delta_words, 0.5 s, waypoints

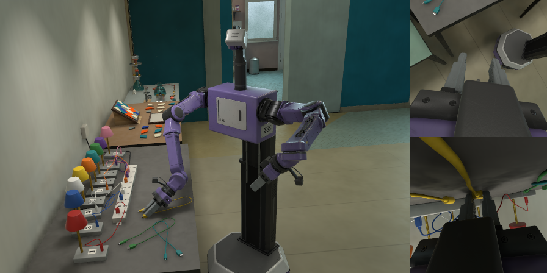R -309 917 1434, -72 57 -40, 48 0 -88, 16. L 164 639 1162, -50 76 41, 58 -5 81, 40. Base. Camera 1757, -2 36 93, 100 4 0

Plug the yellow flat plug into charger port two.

R up 54 tipnear 1 cw 1 tipright 2 close 16 L right 0 B500500500
